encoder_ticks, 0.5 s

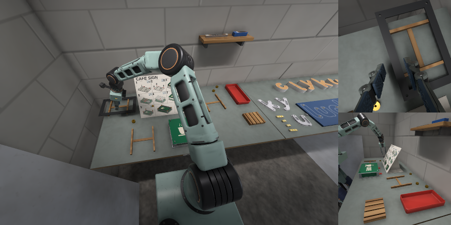R joints -4 57 48 79 -45 41 -29, 586 401 114, 20 32 -93, 98 -7 19, 42. Torso joints 379. Base. Head -8 50. Camera -5 123 691, 63 -9 -77, -15 -99 0
2001,2698,2592,2950,1537,2514,1724,42,379,0,0,2048,1952,2622

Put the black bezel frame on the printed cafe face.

1965,2873,2662,2702,1615,2665,1543,42,379,0,0,2048,1952,2621
